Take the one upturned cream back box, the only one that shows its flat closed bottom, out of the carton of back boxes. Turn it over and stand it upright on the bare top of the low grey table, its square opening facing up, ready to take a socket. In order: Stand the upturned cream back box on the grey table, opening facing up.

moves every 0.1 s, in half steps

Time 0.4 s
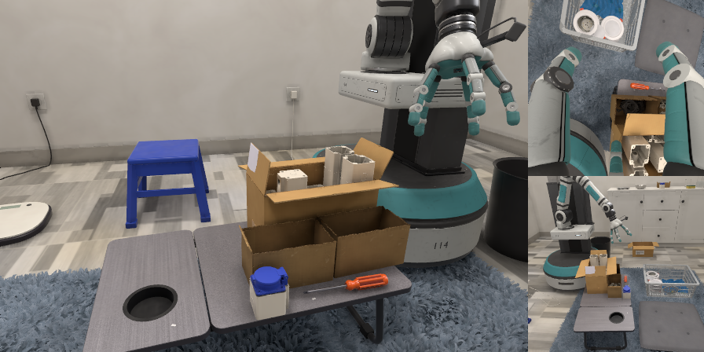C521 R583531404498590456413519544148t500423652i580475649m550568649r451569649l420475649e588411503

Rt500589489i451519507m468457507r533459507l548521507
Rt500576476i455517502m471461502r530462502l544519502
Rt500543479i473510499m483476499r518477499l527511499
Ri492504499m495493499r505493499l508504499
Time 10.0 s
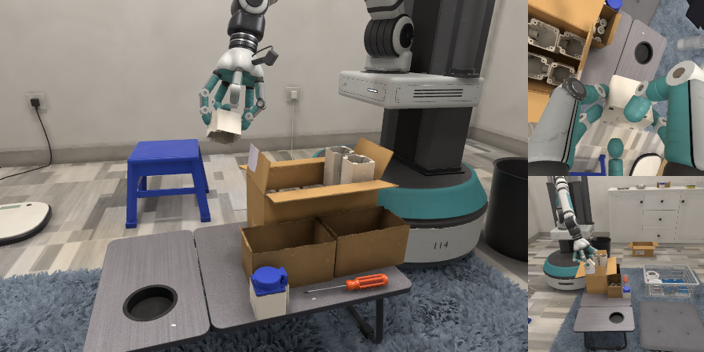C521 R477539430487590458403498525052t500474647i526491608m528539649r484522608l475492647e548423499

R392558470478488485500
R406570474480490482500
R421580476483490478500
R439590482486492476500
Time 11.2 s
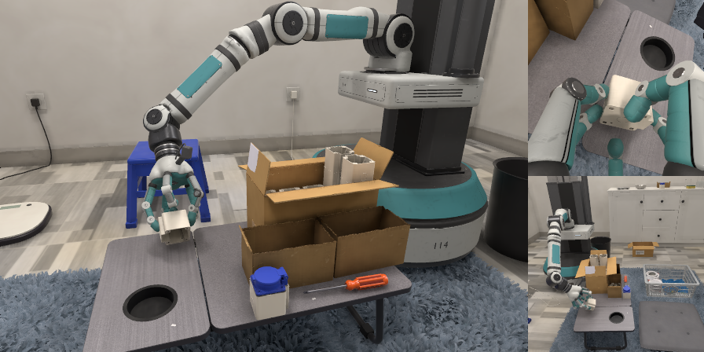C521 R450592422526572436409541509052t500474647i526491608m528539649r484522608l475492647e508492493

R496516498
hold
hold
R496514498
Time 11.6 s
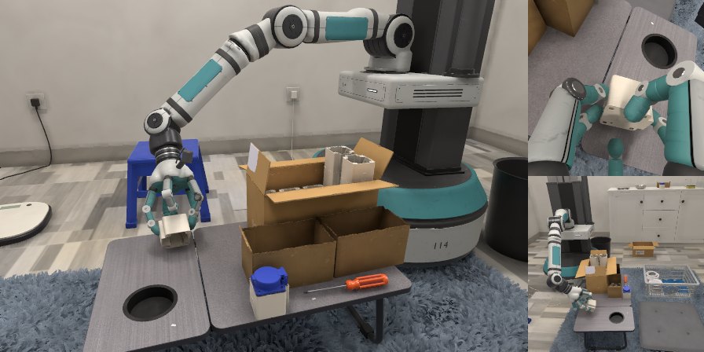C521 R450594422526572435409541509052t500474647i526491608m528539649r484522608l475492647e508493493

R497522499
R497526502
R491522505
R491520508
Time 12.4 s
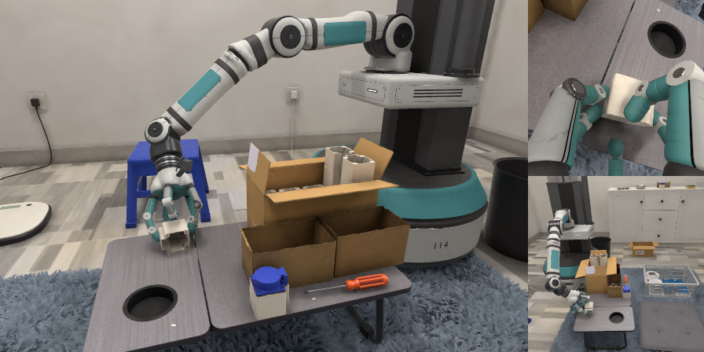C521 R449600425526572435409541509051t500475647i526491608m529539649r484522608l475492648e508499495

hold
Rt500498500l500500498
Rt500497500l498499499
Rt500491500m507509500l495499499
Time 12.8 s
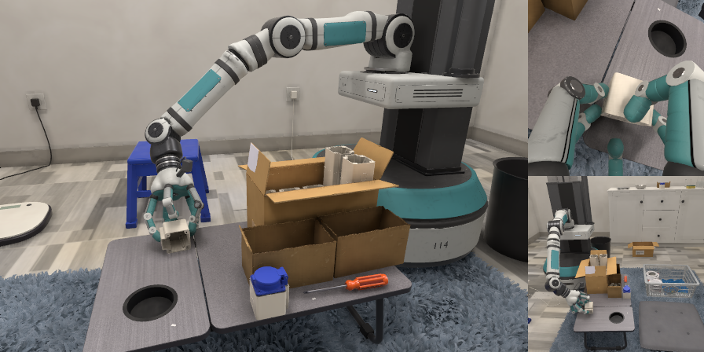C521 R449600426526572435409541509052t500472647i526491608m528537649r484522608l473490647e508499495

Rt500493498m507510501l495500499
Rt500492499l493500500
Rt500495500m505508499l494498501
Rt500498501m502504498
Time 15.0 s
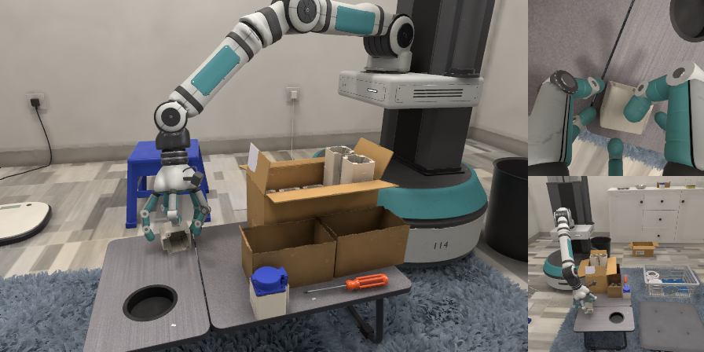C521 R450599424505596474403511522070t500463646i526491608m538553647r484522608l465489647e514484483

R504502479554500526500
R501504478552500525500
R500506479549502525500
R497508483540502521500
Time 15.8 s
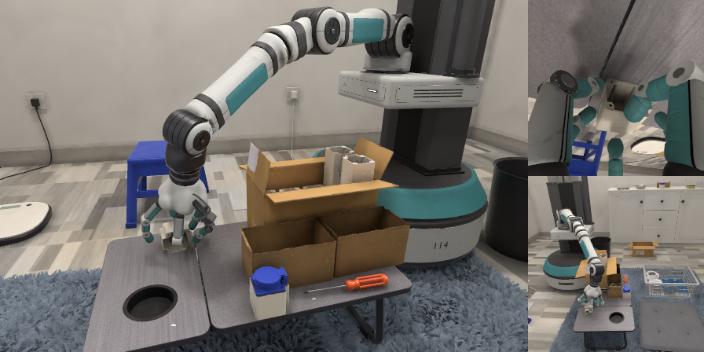C521 R450599421482596520405478520070t500463646i526491608m538553647r484522608l465489647e525496468

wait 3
R496506493
R497506495
hold
hold
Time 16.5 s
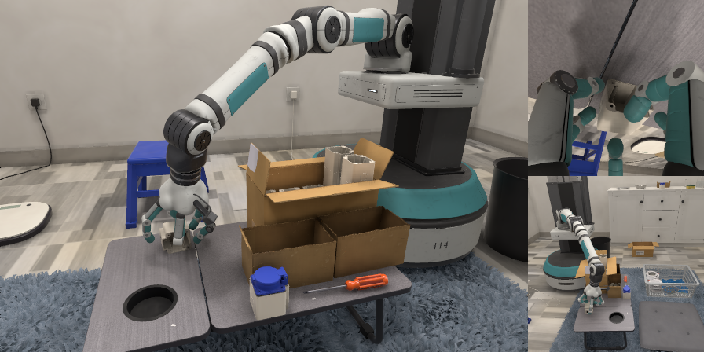C521 R451599421482596520405478520070t500463646i526491608m538553647r484522608l465489647e526496468

hold
R498506497
R502506496502498499500
hold
hold
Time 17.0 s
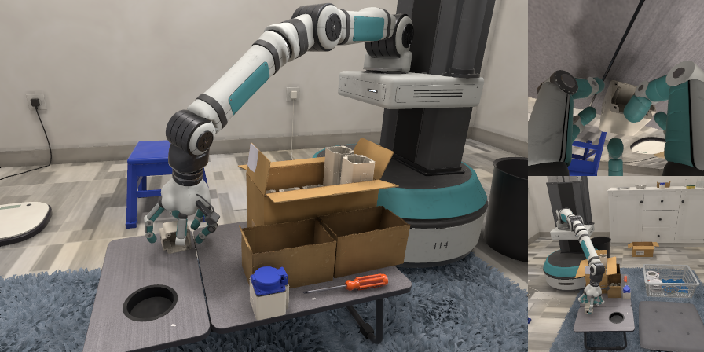C521 R452599421482596520404478519070t500463646i526491608m538553647r484522608l465489647e526495467

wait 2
Rt500508501m494492500l506502500
Rt500509501
Rt500509500m496494501l506502500
Rm497496502l506502499
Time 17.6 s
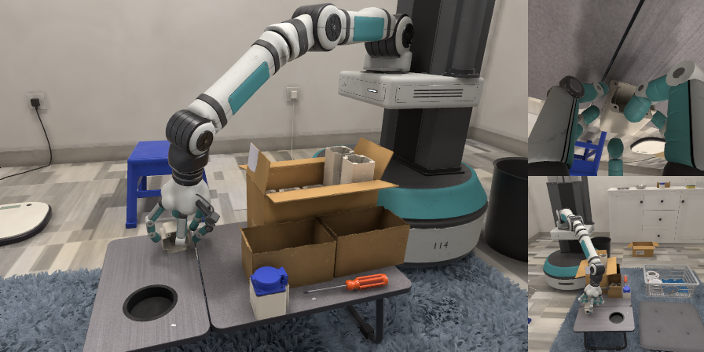C521 R452599421482596520404478519060t500471647i526491608m534546647r484522608l470490647e526495467

Rm497496502
Rm496494501
Rm495493500l501500500
Rm494492500l501500500
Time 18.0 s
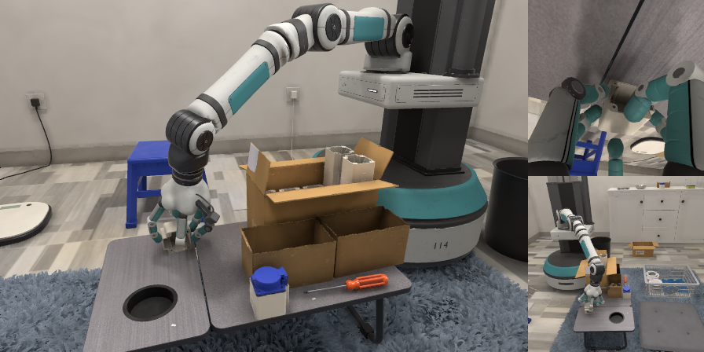C521 R452599421482596520404478519055t500473647i526491608m531542649r484522608l474491647e526495467

Rt500501499l502501500
R495506496l503502500
Rt500503498m496494499l504503499
Rl505504499
R494506494500500500500t500504499l505505498
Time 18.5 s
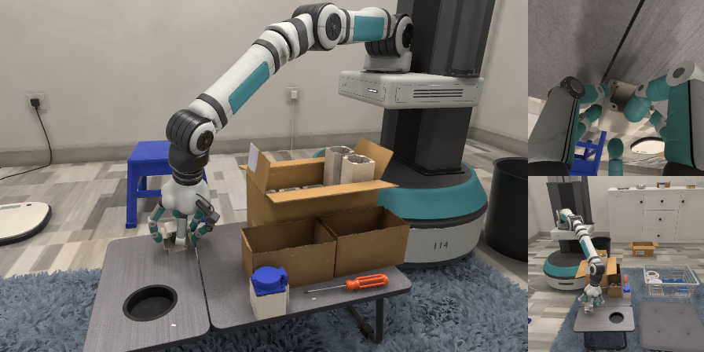C521 R452599421482596520404478519055t500473646i526491608m531542650r484522608l475491647e526494467

R495498496496500498500
R496492498491500496500
R493490500479500491500
R494490501466500485500
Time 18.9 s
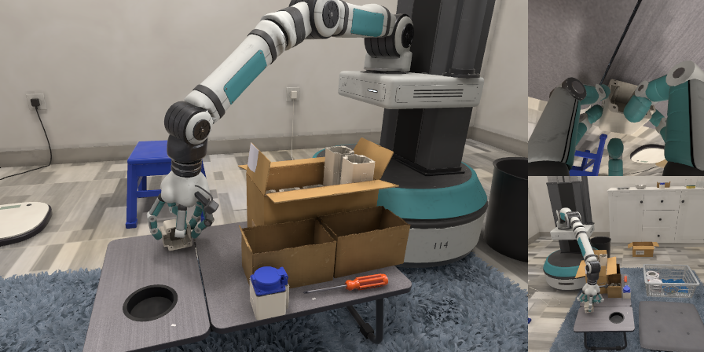C521 R452596421487599509403485521055t500474646i526491608m531543650r484522608l475493647e524488470

R491490505456500479500
R492492507449502476500
R491496508447502476500
R490500506446500478500
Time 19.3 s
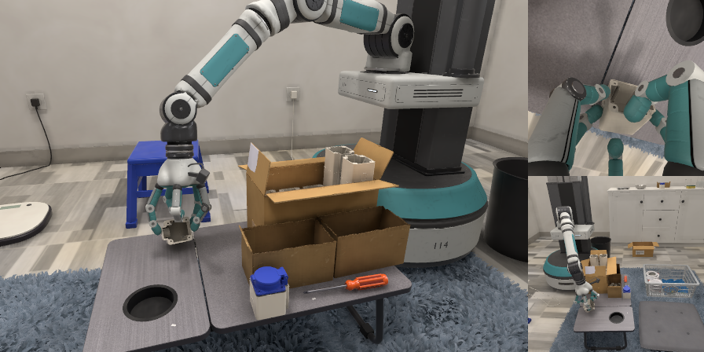C521 R452594422501597476403507524055t500474646i526491608m531543650r484522608l475493647e518478480

R490506506446500478500
R490510506445502477500
R491514505445502477500
R493518504446500478500
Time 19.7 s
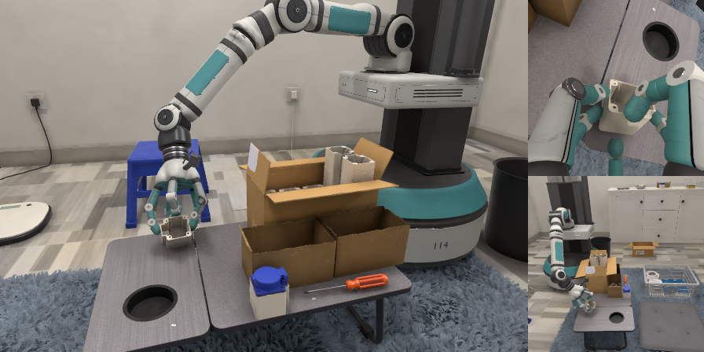C521 R451595423517575436407534515055t500474646i526491608m531543650r484522608l475493647e510484491

R492520502452500481500
R492520502464500486500
R494520501482500492500
R495522503497500499500
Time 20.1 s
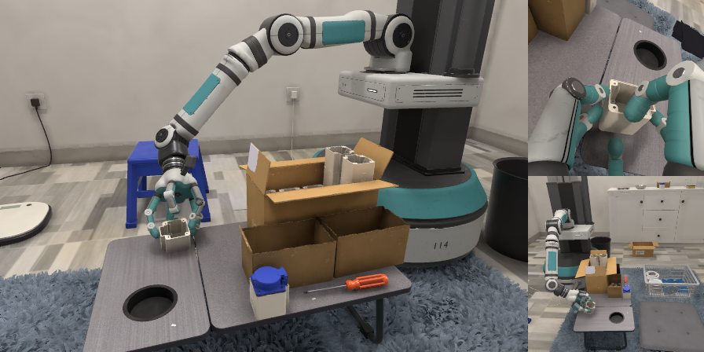C521 R450597423522558422410544507055t500474646i526491608m531543650r484522608l475493647e507497497

R496520505513500506500
R495518507524500509500
R494514506523500508500
R496514505517500506500
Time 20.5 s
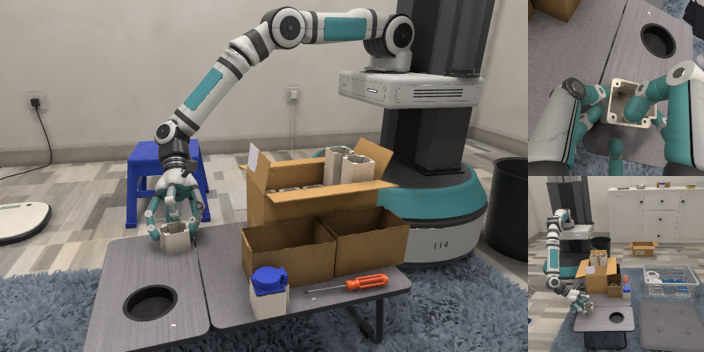C521 R449600425518569430408537513055t500475646i526491608m533542649r484522608l476493647e507493496

R497510499511500503500
R497508499
hold
hold
Rt500491500m506508500l495498500
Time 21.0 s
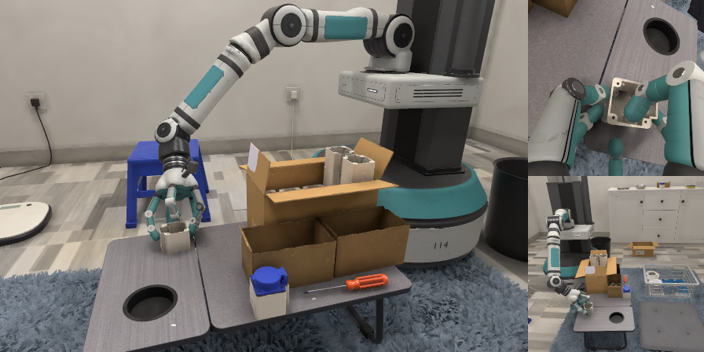C521 R449600425518572433408536514055t500474646i526491608m533542649r484522608l477492647e508492495

Rt500494498m507510500
Rt500494498m507510500l495499499
Rt500493500m505508499l495499499
Rt500495502m501504498l494498500
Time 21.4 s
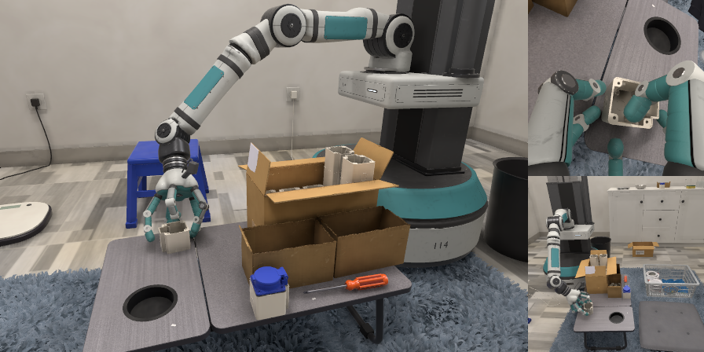C521 R449601426518572433408536514071t500465645i526491608m541553649r484522608l471491646e508492495

Rm500503498l494498501
hold
Rm499500499
hold
hold
Rl499500500
hold
R496506498
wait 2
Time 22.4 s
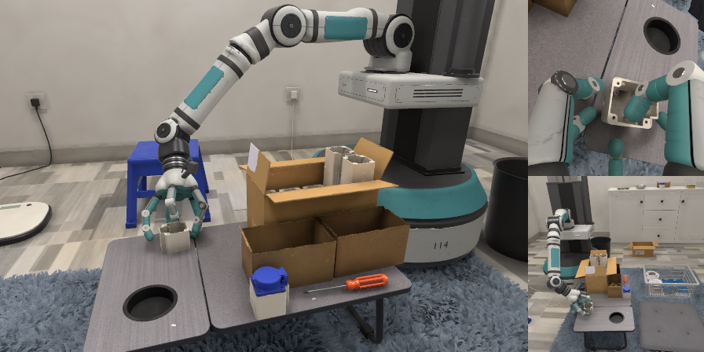C521 R449601425518572433408536514071t500463647i526491608m539554647r484522608l466489647e508492495

R495492503l499499500
R494472510
R496444521498500504500
R503424529495500507500
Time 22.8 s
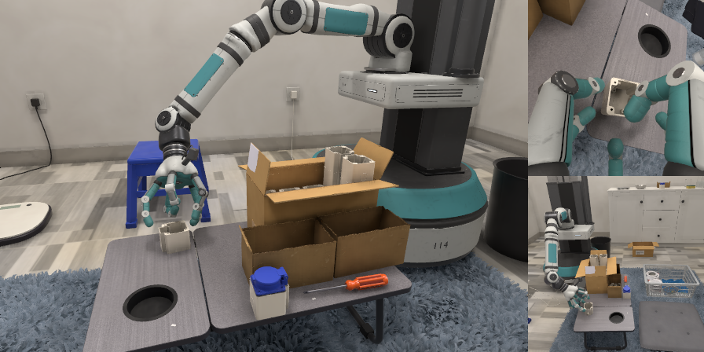C521 R449591429516571431407534514071t500463647i526491608m539554647r484522608l465488647e508484496

R514412531491498512500
R522418529488498516500
R519440521491500512500l500501500
R513466511
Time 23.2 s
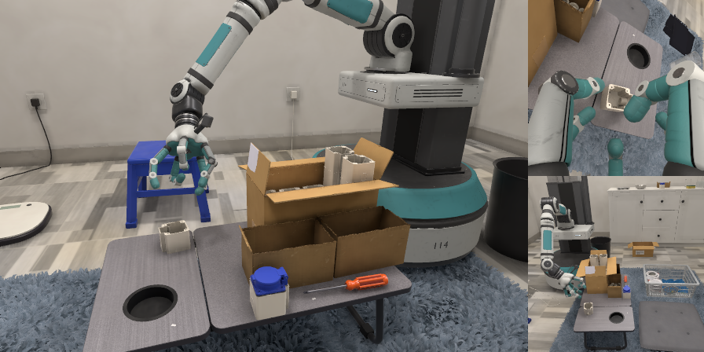C521 R453574435509567427404525511071t500463647i526491608m539554647r484522608l465489647e512463501

R506488503
R500500500500498500500
hold
hold
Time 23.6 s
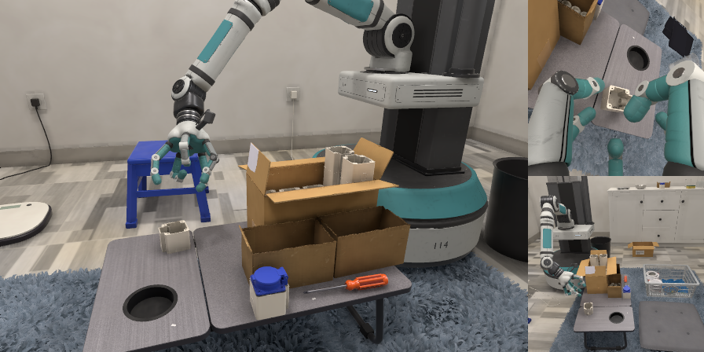C521 R454573435509567427404525511071t500463647i526491608m539554647r484522608l464489647e513461502

hold
hold
hold
hold
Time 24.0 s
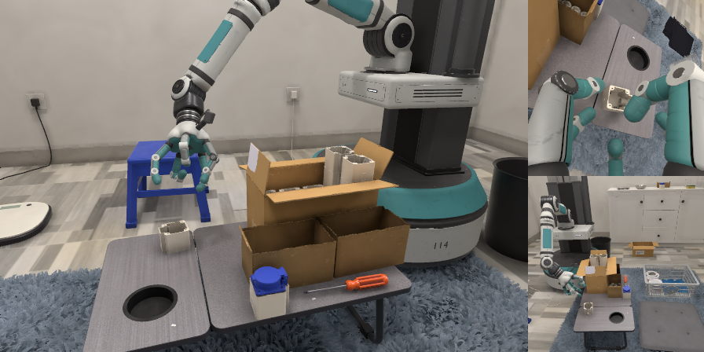C521 R454573435509567427404525511071t500463647i526491608m539554647r484522608l464489647e513461502

hold
hold
hold
hold
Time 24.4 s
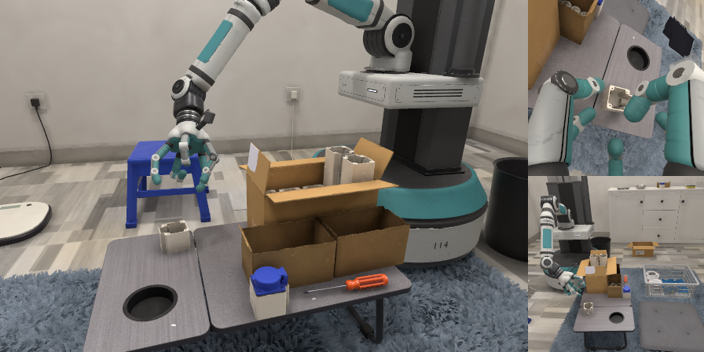C521 R454573435509567427404525511071t500463647i526491608m539554647r484522608l464489647e513461502

done
